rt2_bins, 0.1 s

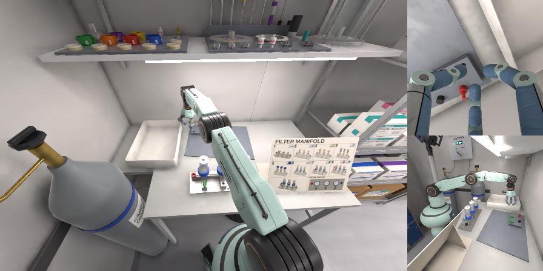R 740 -97 128, 16 1 -99, 99 2 16, 27, tips 0 -21 146, 18 11 146, -18 11 147. Base. Camera 40 169 724, 63 -35 -69, -48 -87 0

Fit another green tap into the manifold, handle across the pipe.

0 128 128 128 128 128 128 207 128 128 128 128 128 128 128 128 128 129 141 118
